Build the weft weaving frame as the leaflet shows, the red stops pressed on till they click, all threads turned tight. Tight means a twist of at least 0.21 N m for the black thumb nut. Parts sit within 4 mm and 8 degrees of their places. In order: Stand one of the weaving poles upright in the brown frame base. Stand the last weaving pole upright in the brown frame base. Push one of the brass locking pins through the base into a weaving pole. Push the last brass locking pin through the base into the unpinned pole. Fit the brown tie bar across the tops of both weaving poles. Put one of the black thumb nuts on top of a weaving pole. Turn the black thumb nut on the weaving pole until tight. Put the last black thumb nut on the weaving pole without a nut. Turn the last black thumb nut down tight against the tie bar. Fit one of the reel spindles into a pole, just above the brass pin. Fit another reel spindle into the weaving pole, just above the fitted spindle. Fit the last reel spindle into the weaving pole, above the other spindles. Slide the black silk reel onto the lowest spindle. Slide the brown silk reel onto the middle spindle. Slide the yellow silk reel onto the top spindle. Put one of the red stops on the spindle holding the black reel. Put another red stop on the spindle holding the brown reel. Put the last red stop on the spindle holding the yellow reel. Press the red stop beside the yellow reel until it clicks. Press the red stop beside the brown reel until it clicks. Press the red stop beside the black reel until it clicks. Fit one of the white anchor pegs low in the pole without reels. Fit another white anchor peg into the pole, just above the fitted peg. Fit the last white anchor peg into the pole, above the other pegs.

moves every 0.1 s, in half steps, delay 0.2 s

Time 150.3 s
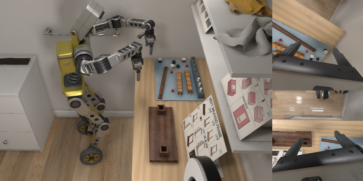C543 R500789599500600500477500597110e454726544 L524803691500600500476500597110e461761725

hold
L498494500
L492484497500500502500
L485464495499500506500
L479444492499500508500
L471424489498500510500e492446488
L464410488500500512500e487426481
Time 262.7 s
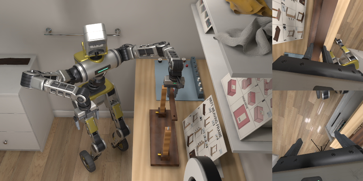C543 R434789493500600500578500562110e365725512 L549773529496600496400496500029e540739599

L484498473
L494508489502500498500
L498506498
hold
hold
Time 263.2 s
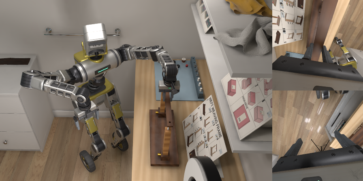C543 R434789493500600500578500562110e365726512 L545772522499600500400499500029e533739589

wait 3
L500500500
hold
hold
L500504500
L500508500
L500512502500500498500
L498516502
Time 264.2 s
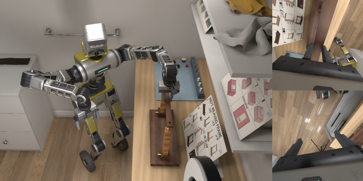C543 R434789493500600500578500562110e365726512 L545773522499600500400499500029e533739590

L498518500
L500516500
L500512500
L500506500
hold
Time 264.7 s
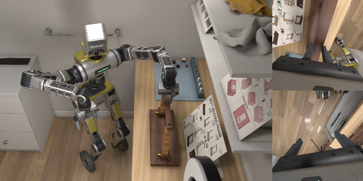C543 R434789493500600500578500562110e365726512 L545777522500600500400500500029e535741591

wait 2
L498502500
hold
L500504500
L500506500
L500506500
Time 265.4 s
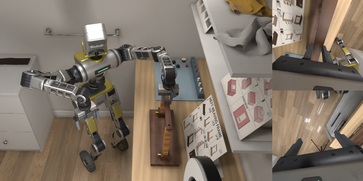C543 R434789493500600500578500562110e365726512 L545778522500600500400500500029e535741591

L500508502
L500510502
L500512502
L500512500
L500512500
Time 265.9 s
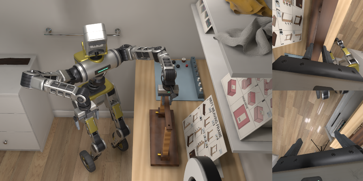C543 R434789493500600500578500562110e365726512 L544780522500600499400500500029e536742592

L500512500
L500514500
L500500500500500500500
hold
hold
hold
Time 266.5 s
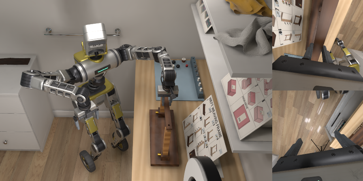C543 R434789493500600500578500562110e365726512 L544781522500600499400500500029e537742592

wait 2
L500500500500500500500
L500504500
L500508500
L500508498
L500508498
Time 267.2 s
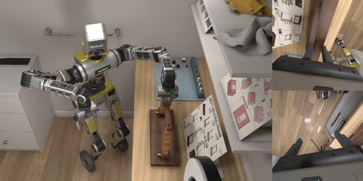C543 R434789493500600500578500562110e365726512 L544782522500600500400500500029e537743592

L500510498
L502510500
L502510500
L500508498
hold
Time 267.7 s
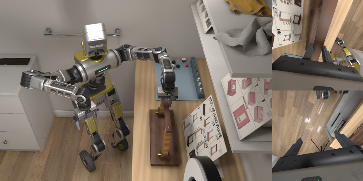C543 R434789493500600500578500562110e365726512 L544784522500600500400500500029e537743592

hold
L500500500500500500500
hold
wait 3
L500500500500500500521
hold
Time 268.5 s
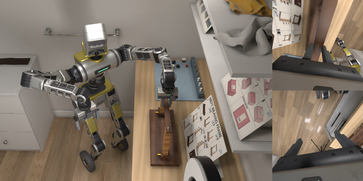C543 R434789493500600500578500562110e365726512 L544784522500600500400500500029e537744592

hold
hold
L500498500
L500494500
L500482500
L502466500
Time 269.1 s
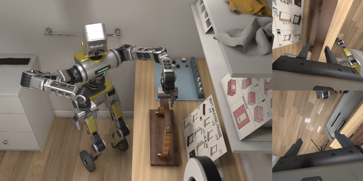C543 R434789493500600500578500562110e365726512 L544784522500600500400500500050e537743592

L507460509
L518462523498502502500
L536474541495504503500
L552492560493504503500
L564504574493504503500
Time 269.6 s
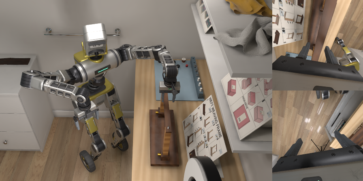C543 R434789493500600500578500562110e365726512 L549775527499600498400499502050e539740597

L569512583493506505500
L570516587491506505500
L572518588491506505500
L567520591493506503500
L557524593495506503500
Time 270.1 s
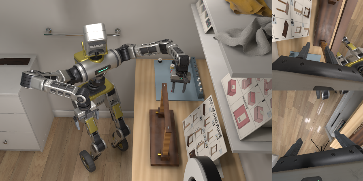C543 R434789493500600500578500562110e365726512 L567778550495599490400496507050e551745621

L544530597498508502500
L531536603500510498500e504526594
L520540607501510496500
L514542608501512496500
L514544608503512496500
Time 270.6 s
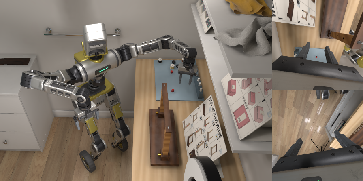C543 R434789493500600500578500562110e365726512 L578787578495599488401497515050e553754648

L514544608503510496500
L514542608503510494500
L511542610503512494500
L511544610503512496500
L512544608503512496500
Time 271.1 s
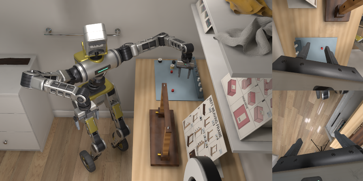C543 R434789493500600500578500562110e365726512 L581799608499599490404501526050e545765672

L512544608503510496500
L511542610503510496500
L511544610502510498500e451536546
L509544609504510499500
L509544609504508499500
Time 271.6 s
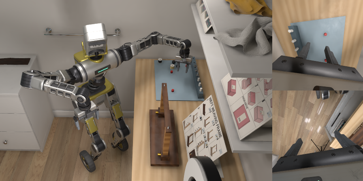C543 R434789493500600500578500562110e365726512 L583810636501600491407504536050e533773687

L507542611504508501500
L507542609504508501500
L509544609504508499500e466514520
L509544609504510499500e471516515
L507542609506510501500e476508512
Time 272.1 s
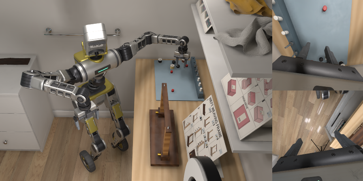C543 R434789493500600500578500562110e365726512 L585823669500600495410503544050e519780697

L507544609506508501500e482500509
L508546607504508499500e493502505
L508546595504508499500e496502501
L505544574504506499500e502504498
L504538549e505506497
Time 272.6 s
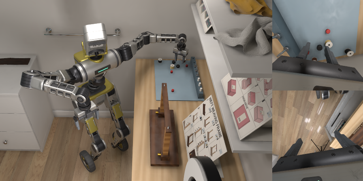C543 R434789493500600500578500562110e365725512 L587834696500600498414501551050e515781699

L503528527502502500500e505506495
L502518511
hold
hold
hold
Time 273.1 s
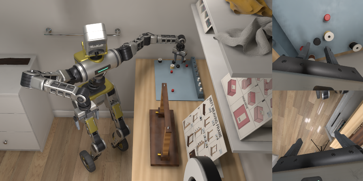C543 R434789493500600500578500562110e365725512 L587842706499600500415500553050e516783698

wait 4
L502504500
L502510500
L500518498
L500524498
L500532500
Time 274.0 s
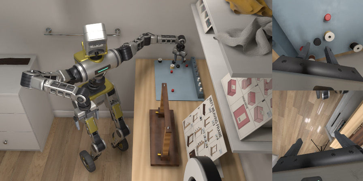C543 R434789493500600500578500562110e365725512 L588844706499600500415500553050e516783698

L502536498500500498500
L502534498
L500528500
L500518500
L500512498
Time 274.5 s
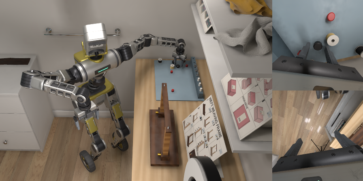C543 R434789493500600500578500562110e365725512 L588852706500600500415500553050e517785697

hold
hold
hold
L500500502500500500460
L500500502500500500460
L500500500500500500460
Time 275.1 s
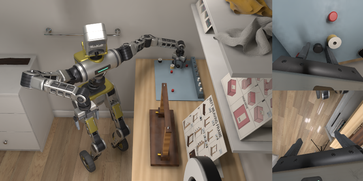C543 R434789493500600500578500562110e365725512 L588855705500600500415500553050e518785697

L500500500500500500490
L500500500500500500490
L500500500500500500490
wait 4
L500490500
L500480500e495500503
L498464498e493498505
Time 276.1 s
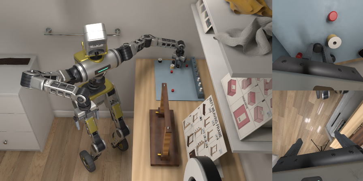C543 R434789493500600500578500562110e365725512 L588854705500600500415500553029e517785697

L497450491498496502500
L494446475497492504500
L488450453497486506500
L482458428497478508500
L477470409494472509500e496504501
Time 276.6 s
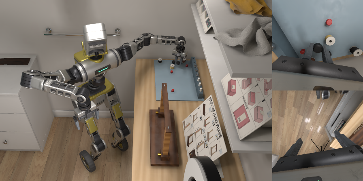C543 R434789493500600500578500562110e365725512 L586842700498600498412499547029e515782699

L473476398494468511500e505508497
L472478394494466513500e509506493
L472478392494466513500e514502492
L473478390492466513500e518504489
L473478390492466513500
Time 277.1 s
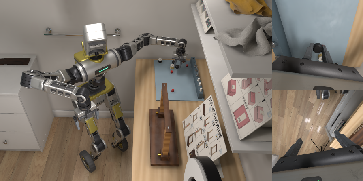C543 R434789493500600500578500562110e365726512 L580834672490599492402492519029e516783698

L475476390492466511500
L476474392494466511500
L478468395494468511500e532492479
L479458399494468511500e535492476
L482448405496468510500e537484474
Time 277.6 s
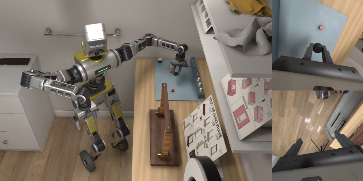C543 R434789493500600500578500562110e365725512 L573827642484597482402482489029e524781694

L484440408498468510500e540478470
L485436410498470510500
L487432412498470510500
L487432412498470510500
L487434410498470510500
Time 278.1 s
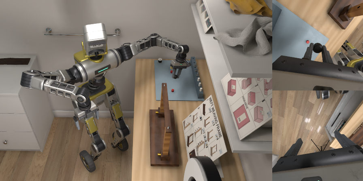C543 R434789493500600500578500562110e365725512 L569810617481595475412473461029e535775685

L487434410498470510500
L485434414501470508500
L480434415503470505500
L473436420508474501500
L464436425513476496500
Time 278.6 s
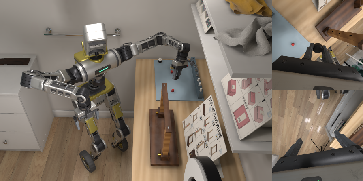C543 R434789493500600500578500562110e365725512 L565792593482594471429467438029e546763671

L455438431519478493500e517432426
L448442436524480490500
L448444438526480488500
L450448440526482488500
L456462452520486491500
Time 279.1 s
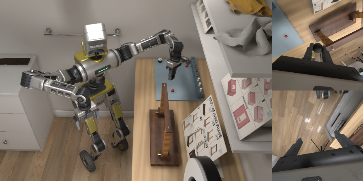C543 R434789493500600500578500562110e365725512 L553775573494599487442486420029e550745648

L466480464516490493500
L481494478509494495500
L493504491504496499500
L498506498
hold
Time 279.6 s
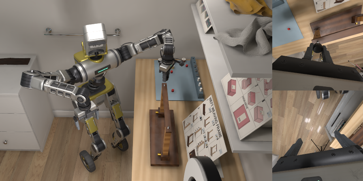C543 R434789493500600500578500562110e365725512 L545770565500600500449500414029e548736634

hold
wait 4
L500504500
L500510500
L500516500
L500520500
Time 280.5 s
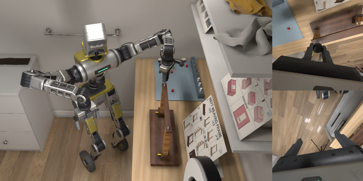C543 R434789493500600500578500562110e365726512 L545771565500600500449500414029e548736634

L500520500
L500520500
L500514500
L500506500
hold
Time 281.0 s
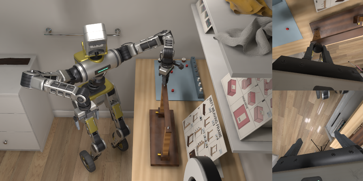C543 R434789493500600500578500562110e365726512 L545776565500600500449500414029e549739634

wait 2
L500502502
L500504502
L500506500
L500506500
L500506500
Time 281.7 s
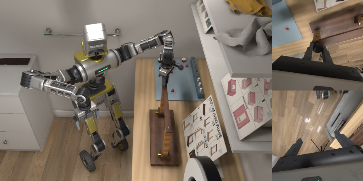C543 R434789493500600500578500562110e365725512 L545777565500600500449500414029e549739635

L500506500
L500508500
L500500500
hold
hold
hold
